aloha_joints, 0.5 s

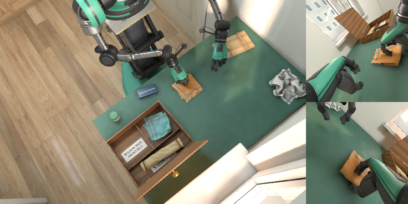R joints 21 9 -51 96 -10 -77 53, 444 25 821, 1 0 -100, 100 0 1, 36, tips 15 21 124, 23 72 125, 6 72 125, -10 40 66, -21 39 60. L joints 21 46 -27 98 71 -46 -29, 522 193 904, 19 -17 -97, -69 68 -26, 30, tips 14 -24 125, 24 -69 126, 6 -69 126, -10 -40 66, -22 -39 59. Torso joints 334. Base. Camera 951 -352 2203, -34 11 -93, 59 80 -12
[0.368, 0.805, -0.467, 1.708, 1.240, -0.800, -0.510, 0.31, 0.014, -0.024, 0.125, 0.024, -0.069, 0.126, 0.006, -0.069, 0.126, -0.010, -0.040, 0.066, -0.022, -0.039, 0.059, 0.364, 0.157, -0.896, 1.674, -0.170, -1.349, 0.929, 0.37, 0.015, 0.021, 0.124, 0.023, 0.072, 0.125, 0.006, 0.072, 0.125, -0.010, 0.040, 0.066, -0.021, 0.039, 0.060, 0.334, 0.000, 0.000, 0.000]

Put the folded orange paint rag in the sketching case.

[0.368, 0.805, -0.467, 1.709, 1.240, -0.800, -0.510, 0.31, 0.015, -0.025, 0.125, 0.023, -0.069, 0.126, 0.006, -0.069, 0.126, -0.010, -0.040, 0.065, -0.021, -0.039, 0.059, 0.362, 0.156, -0.897, 1.666, -0.173, -1.341, 0.932, 0.33, 0.015, 0.025, 0.124, 0.023, 0.071, 0.125, 0.006, 0.071, 0.125, -0.010, 0.040, 0.066, -0.021, 0.039, 0.059, 0.334, 0.000, 0.000, 0.000]
